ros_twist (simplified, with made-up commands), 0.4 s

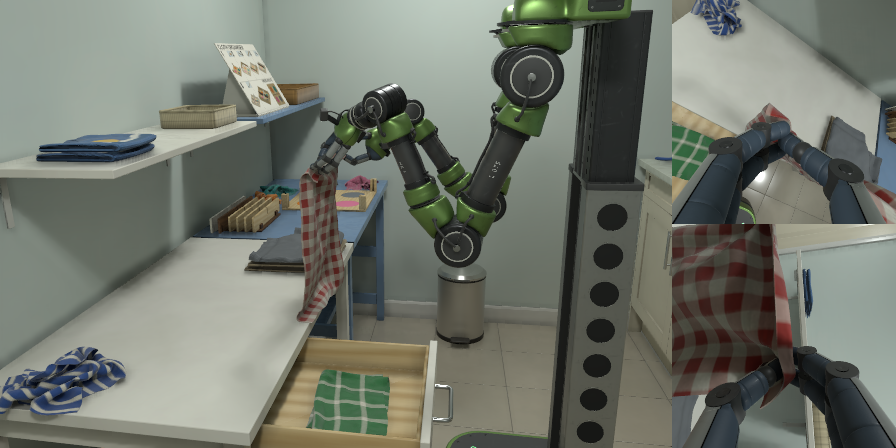R 547 -98 1195, 84 53 -9, 8 5 100, 0, tips 0 -2 145, 12 3 147, -12 4 147. L 549 131 1197, 64 -1 -77, 35 -89 30, 0, tips 0 3 145, 12 -3 146, -12 -4 147. Base. Camera 210 1484 1451, 21 -94 -28, -98 -21 -3

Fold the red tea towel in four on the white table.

right_twist: {linear: {x: -0.001, y: 0.000, z: 0.002}, angular: {x: 0.00, y: 0.00, z: 0.00}}
right_gripper: {position: 0.000}
right_thumb: {thumb_x: 0.000, thumb_y: 0.000, thumb_z: 0.000}
right_index: {index_x: 0.000, index_y: 0.000, index_z: 0.000}
right_middle: {middle_x: 0.000, middle_y: 0.000, middle_z: 0.000}
left_twist: {linear: {x: 0.001, y: 0.002, z: 0.003}, angular: {x: 0.00, y: 0.00, z: 0.00}}
left_gripper: {position: 0.000}
left_thumb: {thumb_x: 0.000, thumb_y: 0.000, thumb_z: 0.000}
left_index: {index_x: 0.000, index_y: 0.000, index_z: 0.000}
left_middle: {middle_x: 0.000, middle_y: 0.000, middle_z: 0.000}
cmd_vel: {linear: {x: 0.000, y: 0.000}, angular: {z: 0.000}}
